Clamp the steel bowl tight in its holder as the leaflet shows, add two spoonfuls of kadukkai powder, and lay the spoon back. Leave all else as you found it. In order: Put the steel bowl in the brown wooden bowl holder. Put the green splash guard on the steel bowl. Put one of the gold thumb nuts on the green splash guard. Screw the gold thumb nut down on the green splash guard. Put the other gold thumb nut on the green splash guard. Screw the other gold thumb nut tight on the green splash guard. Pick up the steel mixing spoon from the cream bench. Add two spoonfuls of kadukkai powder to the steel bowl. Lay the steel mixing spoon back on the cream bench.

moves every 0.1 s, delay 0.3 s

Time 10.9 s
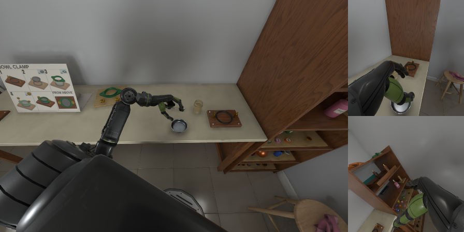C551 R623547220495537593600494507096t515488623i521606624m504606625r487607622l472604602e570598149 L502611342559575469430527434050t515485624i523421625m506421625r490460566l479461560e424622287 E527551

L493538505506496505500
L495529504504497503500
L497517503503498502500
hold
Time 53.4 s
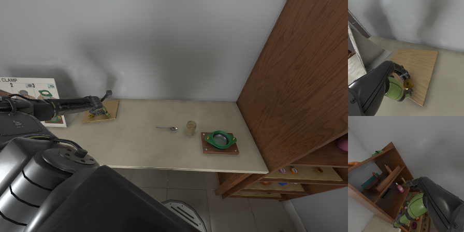C547 R622548215499537593600494504096t515488623i521606624m504606625r487607622l472604602e568599145 L385648391513597521585500447027t515474624i524432625m506432625r490460566l479461559e388560305 E529547

L501496500t501482495i499511498m499511497r500500497
L501485500r500500497l500500498
L502472500i498510497r500500497l500500498
L506459499500503500500
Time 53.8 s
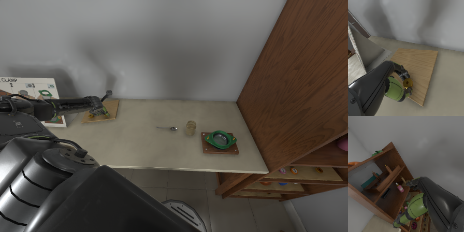C547 R622548215499537593600494504096t515488623i521606624m504606625r487607622l472604602e568599145 L385648391513597521585500447024t515471624i524433625m506432625r490460562l479460556e388559305 E529547

L512452498500505500500t502481494r500499497l500499498
L525456494500506500500
L538469490499507500500e496484490
L547484489499507500500r500499499l500499498
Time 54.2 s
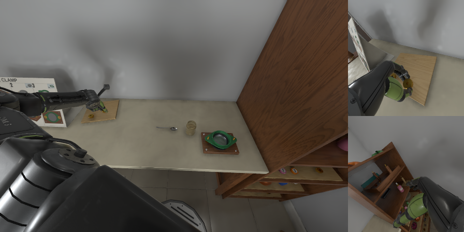C547 R622548215499537593600494504096t515488623i521606624m504606625r487607622l472604602e568599145 L388632390513597521583501444024t515472624i523433625m505433625r490460558l479460553e386549301 E529547

L551494488500506500500
L553500487500506499500
L554500487500506499500t501481494m501509497r499499499
L554500487500506500500
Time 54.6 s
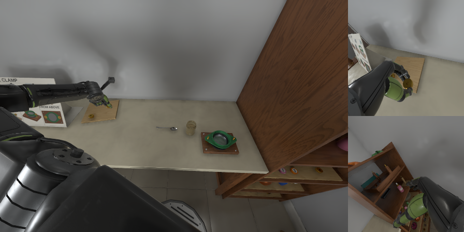C547 R622548215499537593600494504096t515488623i521606624m504606625r487607622l472604602e568599145 L406624385515597519577501436024t515472624i523433625m505433625r490459557l478458551e385545299 E529547

L554500487500505500500
L553500487499505500500
L553500487499506500500
L553500487500506500500
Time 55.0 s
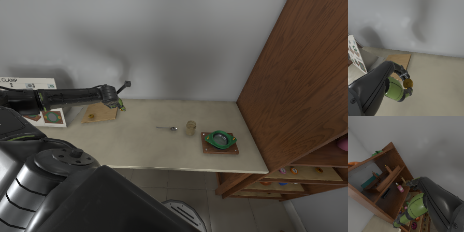C547 R622548215499537593600494504096t515488623i521606624m504606625r487607622l472604602e568599145 L428624379516597518571501430024t515472624i523433625m506433625r490458556l478458551e386552303 E529547

L554499487500506499500
L553500486500506499500
L553500486500506500500e526533520
L553500487500506500500e532530522
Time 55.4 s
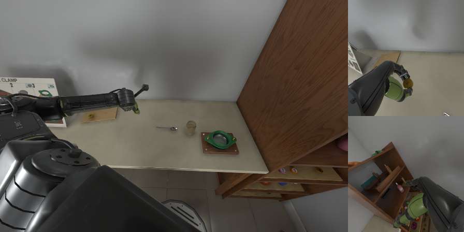C547 R622548215499537593600494504096t515488623i521606624m504606625r487607622l472604602e568599145 L451624373518597516565500424024t515472624i523433625m506433625r490458556l478458551e392565310 E529547

L553500487499506500500
L553500486499505500500
L553500486500505500500
L553500486500506500500
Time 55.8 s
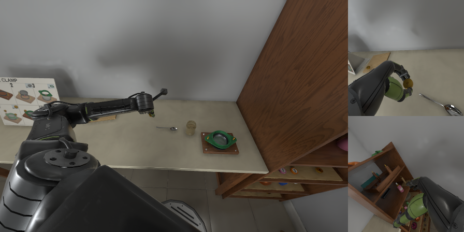C547 R622548215499537593600494504096t515488623i521606624m504606625r487607622l472604602e568599145 L473624367520597514558500418024t515472624i523433625m507433625r490458556l478458551e405579319 E529547

L552500486500506500500
L552500486500506499500e546514513
L552500486500506499500e546510511
L552499487500506500500e548509508
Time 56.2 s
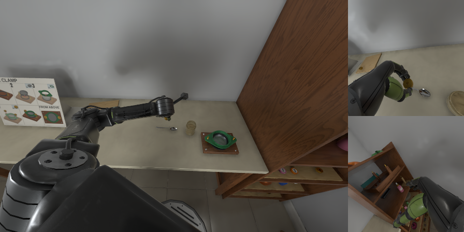C547 R622548215499537593600494504096t515488623i521606624m504606625r487607622l472604602e568599145 L493624361520597512552500415024t515472624i523433625m507433625r490458556l478458551e419588324 E529547

L552499486500506500500e549508505
L551499486500506499500e548506503
L551500486500506499500e548504500
L551499486500506500500e548501498
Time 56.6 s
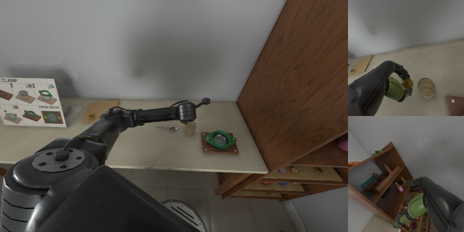C547 R622549215499537593600494504096t515488623i521606624m504606625r487607622l472604602e567599145 L519624354522597510543500410024t515472624i523433625m507433625r490458556l478458551e445594329 E529547

L551499486500506500500e547498496
L551499487500505499500e546497494
L551499487500505499500e545496491
L550499486500506499500e544494489
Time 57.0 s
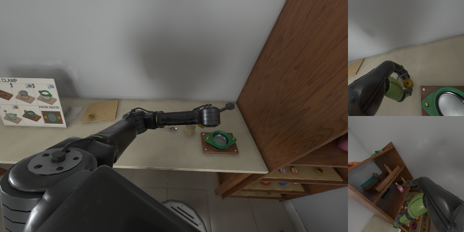C547 R622548215498537593600494504096t515488623i521606624m504606625r487607622l472604602e567599145 L541624348522597508535500406024t515472624i523433625m507433625r490458556l478458551e465595328 E529547

L550499486500506499500e544492487
L549501486500506500500e543491484
L547503487500506500500e540487484
L537506490501505499500e530484490
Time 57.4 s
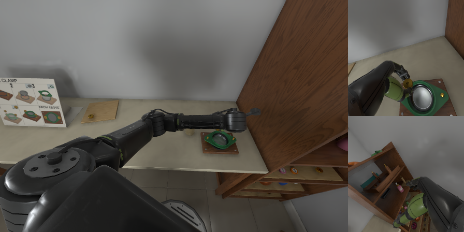C547 R622548215499537593600494504096t515488623i521606624m504606625r487607622l472604602e567598145 L563624342523597506528500404024t515472624i523433625m507433625r490458556l478458551e484592324 E529547

L525508493501503499500e520487493
L512505497e511493496
hold
L498499501
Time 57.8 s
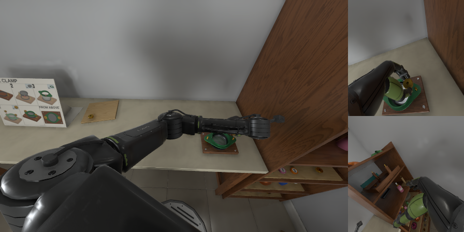C547 R622549215498537593600494504096t515488623i521606624m504606625r487607622l472604602e567599145 L580627337523597505521500402024t515472624i523433625m507433625r490458556l478458551e497587319 E529547

hold
hold
hold
L498499500
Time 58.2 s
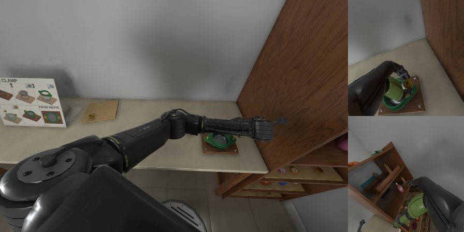C547 R622548215498537593600494504096t515488623i521606624m504606625r487607622l472604602e567598145 L581627337524597505521500402024t515472624i523433625m507433625r490458556l478458551e498586319 E529547

L497499499
hold
L498499500
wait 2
L499503500500500501500
